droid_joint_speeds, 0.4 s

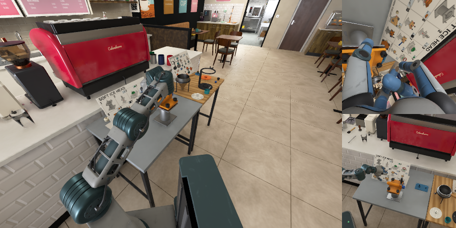R joints 46 87 49 29 -71 47 11, -22 -677 303, 22 -71 -67, 27 -62 74, 51, tips 0 -94 158, 13 0 159, 0 -24 98, -18 0 161. Torso joints 560. Base. Head -98 39. Camera -72 78 723, -10 -77 -64, -99 13 0

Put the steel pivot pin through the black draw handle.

[0.00, 0.00, 0.00, 0.00, 0.00, 0.00, 0.00, 0.68, 0.000, 0.000, 0.000, 0.000, 0.000, 0.000, 0.000, 0.000, 0.000, 0.000, 0.000, 0.000, 0.000, 0.138, -0.017, -0.623, 0.00, 0.00]
